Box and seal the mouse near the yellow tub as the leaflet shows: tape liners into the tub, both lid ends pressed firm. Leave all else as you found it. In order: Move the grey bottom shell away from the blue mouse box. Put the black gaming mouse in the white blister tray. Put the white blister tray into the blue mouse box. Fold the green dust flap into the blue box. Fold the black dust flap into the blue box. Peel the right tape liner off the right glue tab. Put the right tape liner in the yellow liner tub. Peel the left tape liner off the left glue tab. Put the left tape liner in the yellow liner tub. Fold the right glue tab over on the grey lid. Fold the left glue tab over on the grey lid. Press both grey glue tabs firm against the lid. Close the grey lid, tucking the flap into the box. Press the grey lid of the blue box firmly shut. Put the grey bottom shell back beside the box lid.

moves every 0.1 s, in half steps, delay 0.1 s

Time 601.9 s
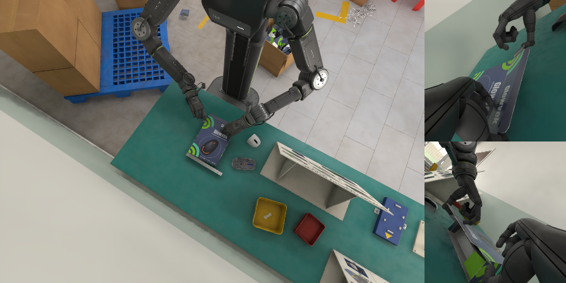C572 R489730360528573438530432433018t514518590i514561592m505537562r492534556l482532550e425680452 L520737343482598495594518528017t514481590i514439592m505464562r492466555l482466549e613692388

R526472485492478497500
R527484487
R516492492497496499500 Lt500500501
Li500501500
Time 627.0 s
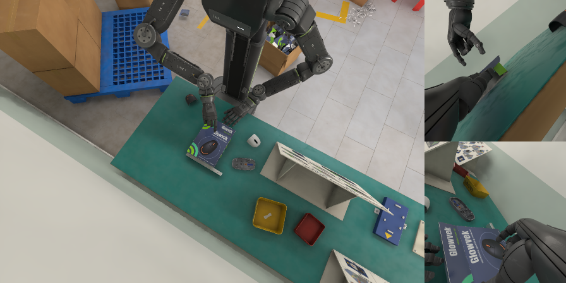C572 R502722348503597476511476404048t513498604i512581605m506536563r491534556l482533551e437666422 L526752366459584466565554553025t547413562i523379581m504371586r485379582l467397572e623692410

R526524485496502502500e532514484
R522526490494500501500
R515522495
Lm500500499
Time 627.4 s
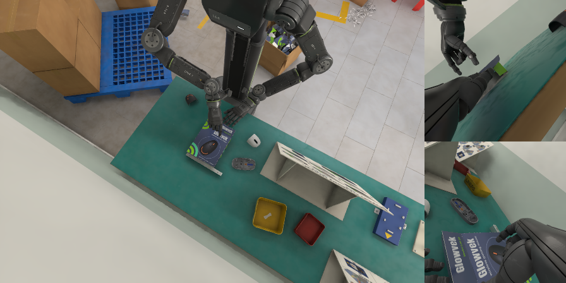C572 R507725344502597476509476403048t513498604i512581605m506536563r491534556l482533551e444668418 L526752366459584466565554553025t547413562i523379581m504371586r485379582l467397572e623692410

hold
Lm500499498
Lm500498497
hold
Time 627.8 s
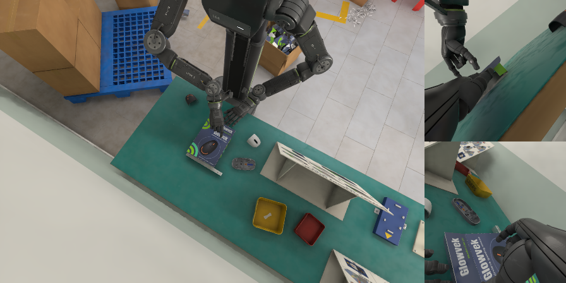C572 R509727343502597475509475404048t513498604i512581605m506536563r491534556l482533551e445669418 L526752366458584466565554553024t547413562i523379581m504373589r485379582l467397572e623692410

R501502502
R500510504 L499500503m500497495
R501516506 L497500504
R502520508 L497504504m500497494
R502518508 L499510503m500497494
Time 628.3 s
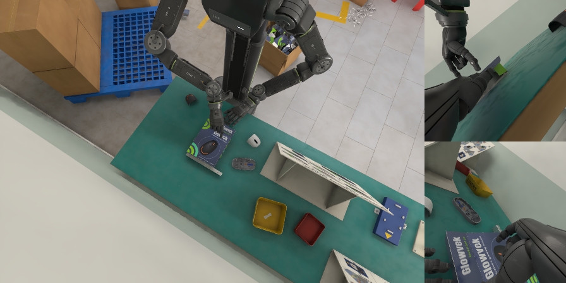C572 R509728343502597475509475404048t513498604i512581605m506536563r491534556l482533551e445670419 L526752366458584466565554553024t547413562i523379581m504373588r485379582l467397572e623692410

R503518505 L498514501503500496500m500496493
R503518505 L500514500506500490500m499496492
R502520504 L499508498514500482500m499495492
R499520503 L500504496518500478500m500495491
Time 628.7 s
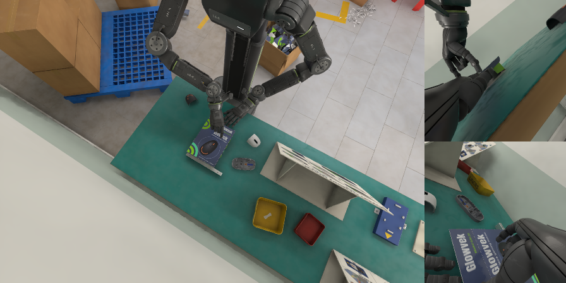C572 R509732344502597475509475404048t512498604i512581605m506536563r491534556l482533551e446673420 L526754366461586468567551555025t547413562i523379581m503370584r485379582l467397572e622693408

R497520499 L499502494518500478500m500495491
R496518497 L499504494516500481500m500494490
Lm499497496
hold
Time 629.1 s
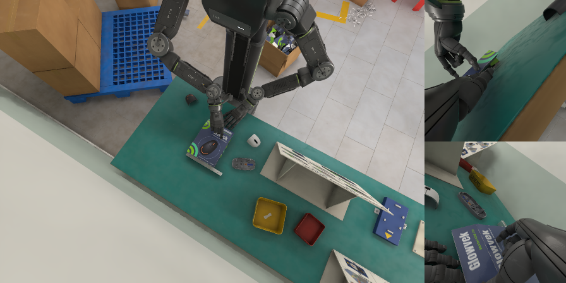C572 R509735344502597476509475404048t513498603i512581605m506536563r491534556l482533551e447675420 L526756365471593476572537559026t547413562i523379581m504369581r485379582l467397572e622690398

Lm499499499
Lm499499499
Ri500499500 Lm498499499
L498498501m498498500
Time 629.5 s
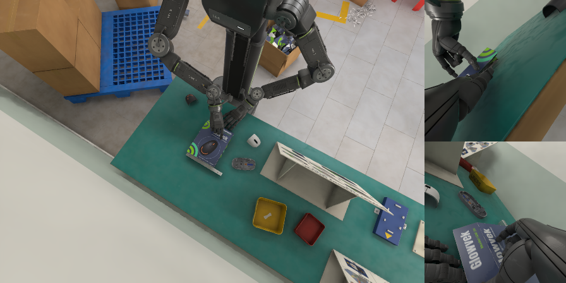C572 R509736344502597475509475404048t513498603i512581605m506536563r491534556l482533551e447675420 L526756365473593477572536559026t547413562i523379581m504370582r485379582l467397572e622690397

Lm498498500
L499498503499500498500m499499500
L499498503
hold
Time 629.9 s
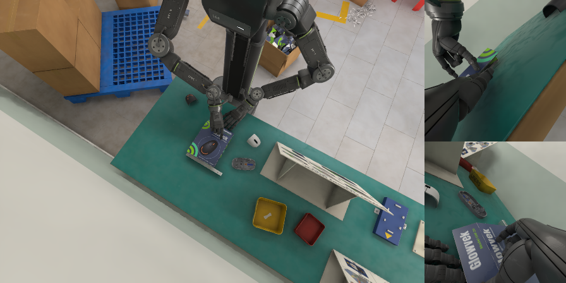C572 R509736344502597475509475404048t513498603i512580605m506536563r491534556l482533551e447675420 L526756365473593477572536559026t547413562i523379581m503369583r485379582l467397572e622690397

Lm500500499
Lm501500500
hold
hold
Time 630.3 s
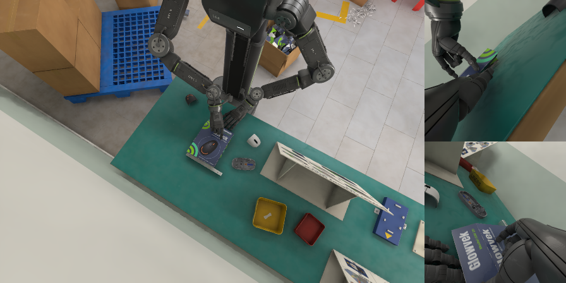C572 R509736344502597475509475404048t513498603i512580605m506536563r491534556l482533551e447675420 L526756365473594477572535559025t547413562i523379581m503371584r485379582l467397572e622690397

hold
Rt499501500 Lm500501500
hold
R498500501 L497498499
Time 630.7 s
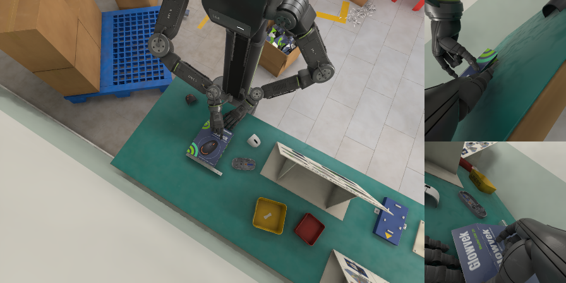C572 R509736344502597475509475404048t513498603i512580605m506536563r491534556l482533551e447675420 L526756365473594477572535559025t547413562i523379581m503371585r485379582l467397572e622690397

R495500498 L493498495m500500501
R494500496 L489498492m500499500
R493500495 L489498490m500500501
R495500494 L490498489m500499499r500499499
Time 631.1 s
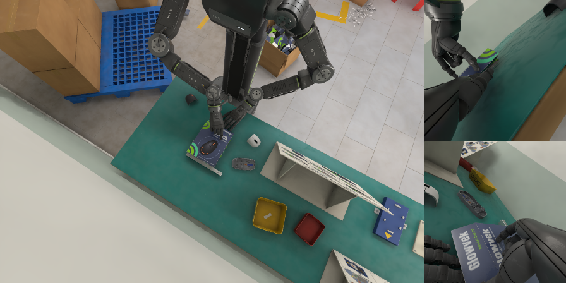C572 R508736343502597475509475404047t513498603i512580605m506536563r491534556l482533551e447675420 L525756364473594477572535559025t547413562i523379581m503372587r485379583l467397572e621690396

R494500492 L490498489m500498498
R494500492 L492498488m500497497
R492500493 L490496489r500497497
R492500493e501492493 L492496488r499497496
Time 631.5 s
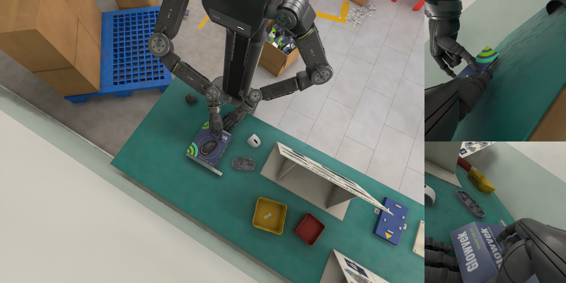C572 R508735342502597475510475404048t512498603i512581604m506536563r491534556l482533551e448674420 L524756362473594477572535559024t547413562i523379581m504373588r486380584l467397572e620691395

R492500493e501492493 L491496491m500497497r499498497e496504500
R493502495t500499500i500499500e502492495 L495496494
R493504495 L496496497499500503500m499497496r499496495
R493504495i500498500
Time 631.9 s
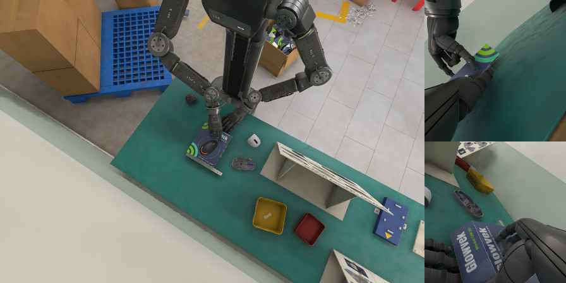C572 R507735340503597474510474404048t513498603i513582604m506536563r491534556l482533551e447673419 L523756361473594477572535560025t547413562i523379581m504372587r485381585l467397572e619691394

R493504495 Lm499497495
R493504495t499501500 L500494500r499495494
Lm500496495
R494504496t498502500i500497501 Lm500496494r499494494
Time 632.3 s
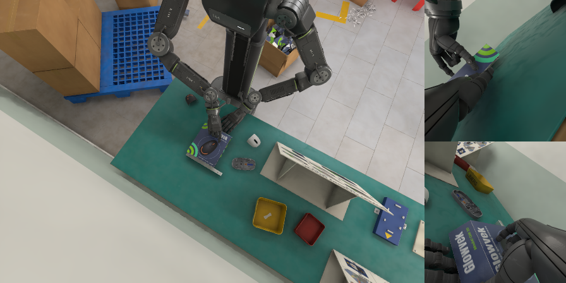C572 R506735339503597475510474404050t514496603i513582604m506536563r491534556l482533551e448673419 L523756361473594478572535560025t547413562i523379581m503372587r486381585l467397572e619691395

Rt498503500
Lm500496494r499494492
Rt497503500i499496501 Lm500496493
Lm500496493
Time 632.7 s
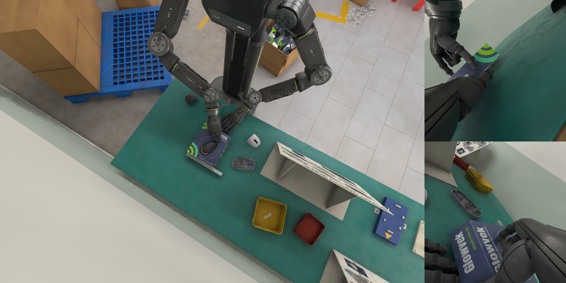C572 R506735339503597474510474404050t515496603i513582604m506536563r491534556l482533551e448673419 L523756361473594478572535560025t547413562i523379581m503372587r485379583l467397572e619691394

Rt496504500 Lm500496493r499494492
R496508500i499495501 L500496504m500496492
R495512498498500501500 L506496513m500495491
R491516495494500501500t496504500i500495501 L510496522m501494489r500494491
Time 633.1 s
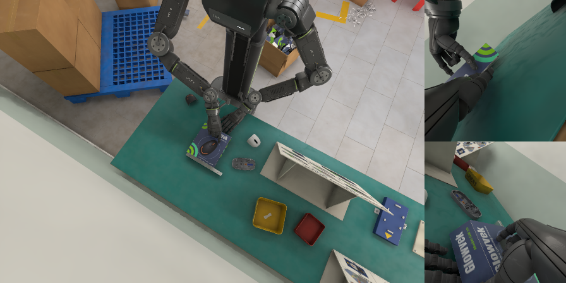C572 R506735339503597474510474404049t514497603i512582604m506536563r491534556l482533551e448673419 L523756361473594478572535560025t547413562i523379581m503371586r485378582l467397572e619691394

R491518495491502500500t496504500i500495501 L516494528m501495491
R492514497487502500500i500498500 L522494532m500500499r501500500
R493514499484500499500 L535484532500502500500m500503506r500502503
R493516499484500499500t496504500 L551472527m500503507r500502503
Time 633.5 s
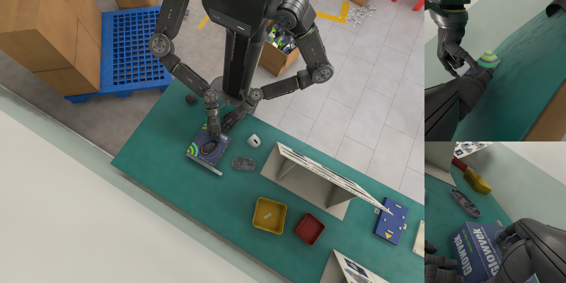C572 R505737338503595469509469405047t514497604i512578605m506536563r491534556l482533551e448677421 L526755365472593477572536559027t547413562i523379581m504368578r485375578l467397572e623689398

R493514499488500499500i501500500 L562460523501504497500
R492510497t496505499i501500500 L568452521501504497500m500502504
R494508496496500500500t495505500 L570448517501504497500
L562452515501504497500
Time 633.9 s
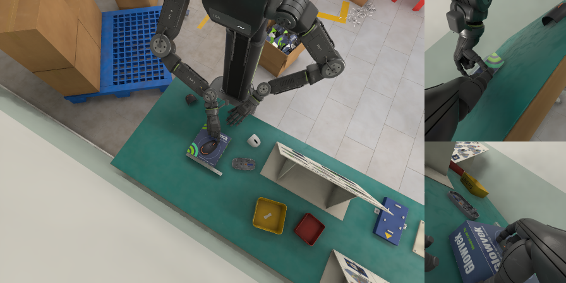C572 R505738339504593464509464407048t516497603i513580604m506536563r491534556l482533551e448679423 L535749369473594478573535558026t547413562i523379581m504370584r485376580l467397572e630681397

L540466510m500500499e531444492
L518484505
Ri500499501
L500500500m500499498
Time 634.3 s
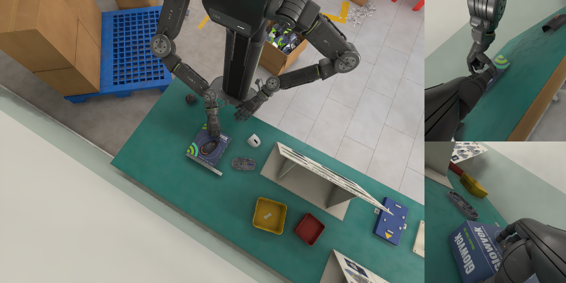C572 R505738339504593463508463408049t516497604i513580604m506536563r491534556l482533551e448679423 L543743371473594479575534557025t547413562i523379581m504372587r485376580l467397572e636670395

R493506495
hold
Ri500499500
Lm500498497
L498502496
Rt494506500
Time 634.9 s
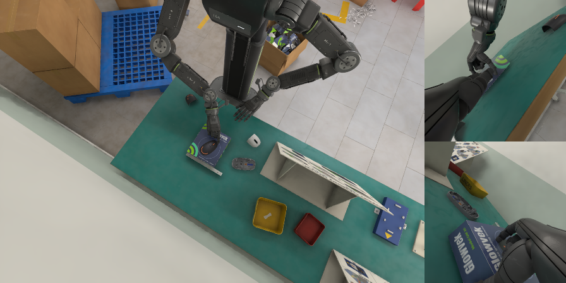C572 R505738339504593463508463408049t517497604i513580605m506536563r491534556l482533551e448679423 L543743371473594479575534557024t547413562i523379581m504373588r485376580l467397572e636670395

hold
hold
Ri500499500 Lm500499499
Rt495506500 Lt505503502i499502503m500498498
Rt495507500 Lt518520512i496510510m499524515r500512511l500502502
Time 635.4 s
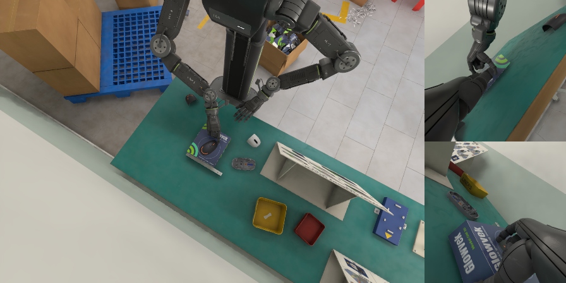C572 R505738339504593463509463408049t517497604i513581604m506536563r491534556l482533551e448679423 L543743370473594479575534557024t547413562i523379581m504373589r485376580l467397572e636670395

Lt515545528i492521517m499566513r502548522l503525515
Rt495508500 Lt492567537i492525517m501584482r505579501l511558508
Lt455575529i494521512m502559457r506571465l514564481
Rt495508500 Lt453555514i498512506r505539459l509541466
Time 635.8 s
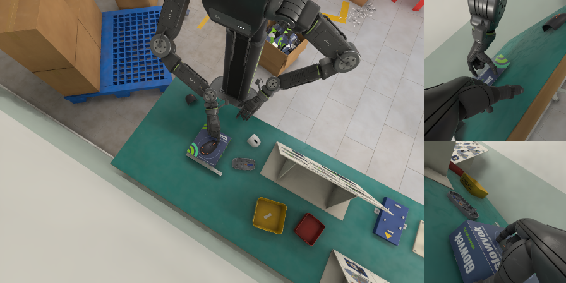C572 R505738339504593463509463408048t517498604i513581604m506536563r491534556l482533551e448679423 L543743370473594479575534557027t556468597i514403600m504453588r488445594l475442586e636670395

Rt495509500 Lt469530501r502509476l506512472
Lt490513497l503501488
Rt495510500 L497500499t494500500i500502501r500500495l501500495
L481490478496502506500t496496501i500505502
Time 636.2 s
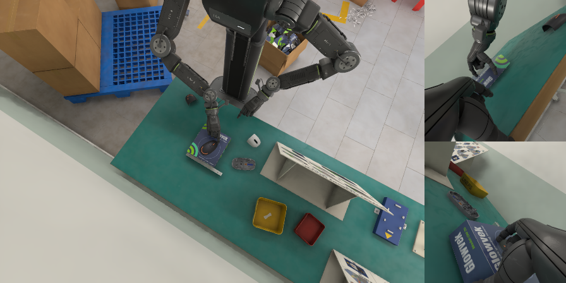C572 R505738339504593463509463408048t517498604i513581604m506536563r491534556l482533551e448679423 L543743370473594479575534557060t517510604i513411604m505463562r492467560l481468551e636670395

L457476447492504515500t497493500
Rt495510500 L435464420486506522500i500504501r500500499
L424456406482506527500t499496500i500504500
Rt495510500 L421456400480506527500t499488502i500508501m500500499r500500499
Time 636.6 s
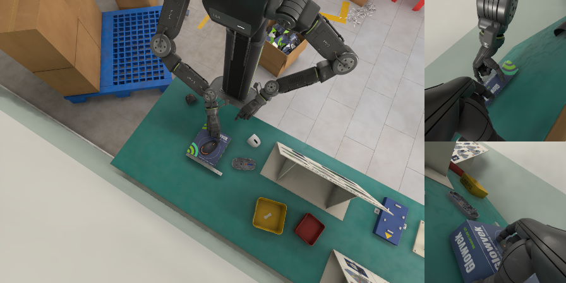C572 R505738339504593463509463408047t517499604i513581604m506536563r491534556l482533551e448679423 L536739362465590475573543553053t514506604i513417606m505463562r492467556l482468550e634673394

Ri500498500 L422456402480506527500t500488502i500511501m500500497r500500497l501499498e455560499
Rt495511500 L428464410483506524500t500500499i500499499m500501500r500499500l501500500e451566504
L433476417484506523500t499504499m500500501r500500501l500500501e445570511
L448496434488504517500e444568518
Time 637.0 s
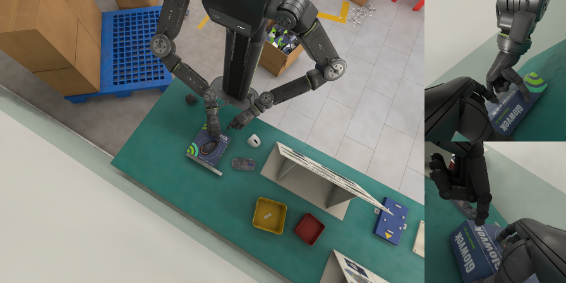C572 R505738339504593463509463408047t517499604i513581604m506536563r491534556l482533551e448680423 L522731344450580466566560544045t513500604i513421605m505464562r492466555l482467549e625685393

Ri500497501 L463518451e447562528
L480526472
hold
L496508495
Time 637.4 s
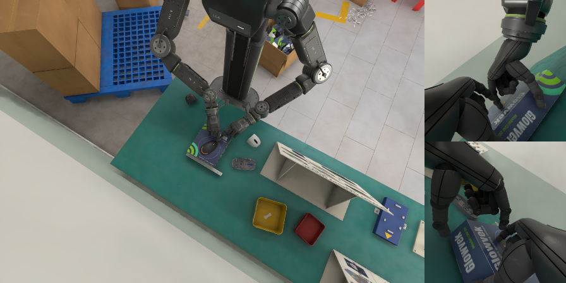C572 R505738339504593463509463408047t517499604i513581604m506536563r491534556l482533551e448679423 L518734338446577465564564542048t512502604i513419605m505463562r492467556l482467550e619692396

hold
hold
hold
L496500491500484500500
Ri500497501 L494500483500470500500
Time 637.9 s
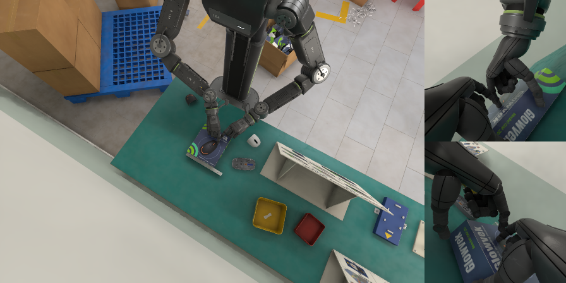C572 R505738339504593463509463408047t517499604i513581604m506536563r491534556l482533551e448679423 L517734338447577464564564542048t512502604i513419605m505463562r492467556l482467550e617693397

L493500477500462500500
L493502477500462500500
Rt495511500i500496500 L492502479500474500500
L490502483
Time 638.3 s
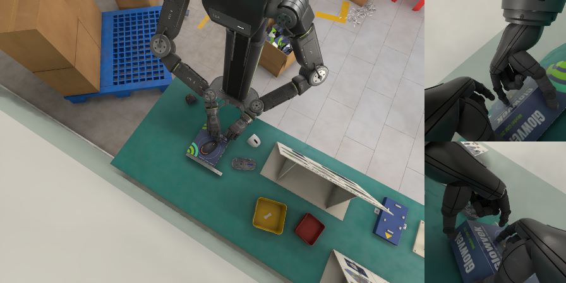C572 R505738339504593463509463408047t517498604i513581605m506536563r491534556l482533551e448679423 L517734334455576454554564554048t512502604i513419605m505463562r492467556l482467550e615694395

L490500485
Rt495511500 L491500486
L492500488
Lt499496500
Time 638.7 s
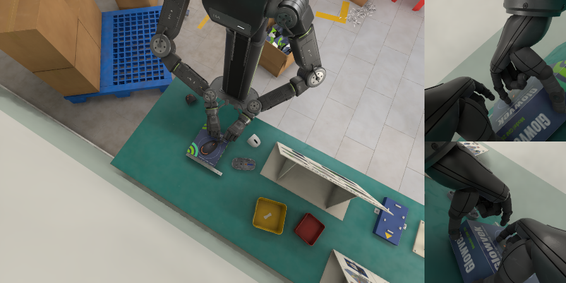C572 R505738339504593463509463408047t517499604i513581604m506536563r491534556l482533551e448679423 L516734332457577453552564556052t513505604i513419605m505463562r492467556l482467550e613695394

Lt499494500
hold
Lt497493500
Lt497492500
R495504498498500501500 Lt498492500
R497502508494500501500 Lt498492500
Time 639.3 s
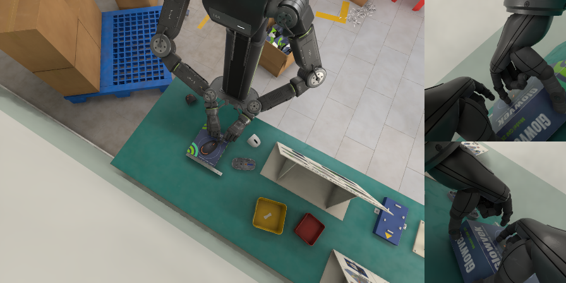C572 R505738339504593463509463408047t517499604i512581604m506536563r491534556l482533551e448679423 L516734332457577453552564557051t513505603i513419605m505463562r492467556l482467550e613695393

R500500518489500501500 Lt498491500
R500496527485502501500
R492494530482506500500i501497501e487524533 L495500494t497490500
R478492533478514500500i501499501e486528540
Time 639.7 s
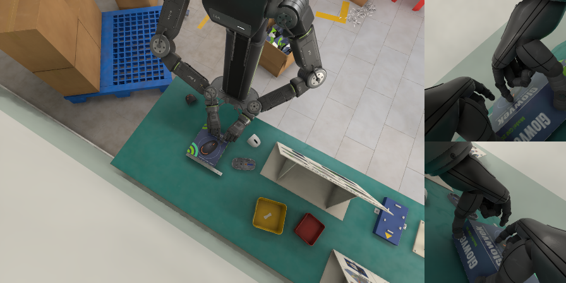C572 R506737342503591458508458410037t514507604i512578605m506536563r491534556l482533551e447682426 L516735332457577454552563557050t513504603i513419605m505463562r492467556l482467550e613695393

R467492533475520499500t499495500i500502500e488532544 Lt497490500
R460494532473526500500t500490500i500503499e492536548
R460492532473526500500t500490500e496536546 Lt497489500
R459492531471528500500e499532545
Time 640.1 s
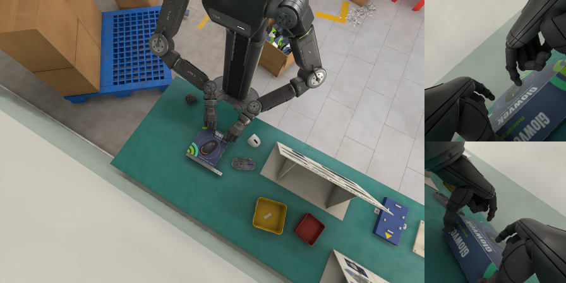C572 R500736347498584446498445416043t513502604i513580604m506536563r491534556l482533551e445687433 L516735332457577454552563557050t513503603i513419605m505463562r492467556l482467550e613695393

R464494526476522500500 Lt498489500
R477496517485514501500 Lt497489500
hold
hold
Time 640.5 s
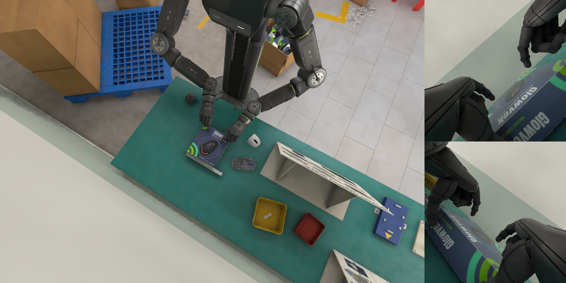C572 R495734350491577436489436424048t513498604i513580604m506536563r491534556l482533551e444691439 L516735332457577454552563557049t513503604i513419605m505463562r492467556l482467550e613695393

hold
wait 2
R497504499
R496504497
hold
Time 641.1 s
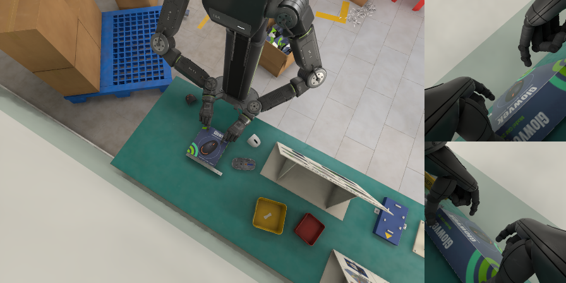C572 R495735350491576436489436424048t513498604i513580604m506536563r491534556l482533551e445691440 L516735332457578454552563557049t513502604i513419605m505463562r492467556l482467550e613695393

hold
hold
R493500495 Lt497491500
R489500487
R486500480
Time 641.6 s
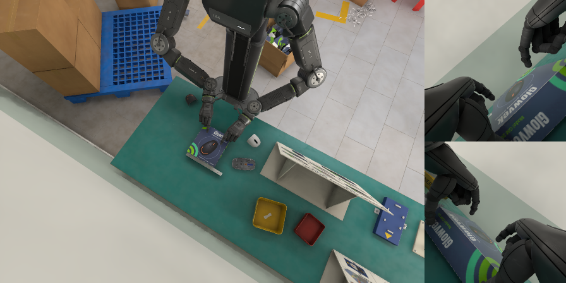C572 R494735350491576436489436424048t513498604i513580604m506536563r491534556l482533551e445691440 L516735332457578454552563557049t513503604i513419605m505463562r492467556l482467550e613695393

R485500478
R486500480 L492498488t497491500
R488500484 L489498485
R487502482 L487498482t497491500
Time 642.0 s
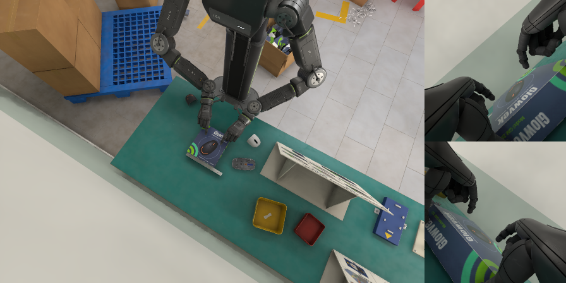C572 R493735347491577437489436424051t514495603i513580604m506536563r491534556l482533551e445691438 L516735332457577454552563557050t513503604i513419605m505463562r492467556l482467550e613695393

R484502481t498505500 L485500478
R483504479t497507500 L484500476
R484504476498502501500t495509500 L483500475t498488500
Rt494511500 L483502475
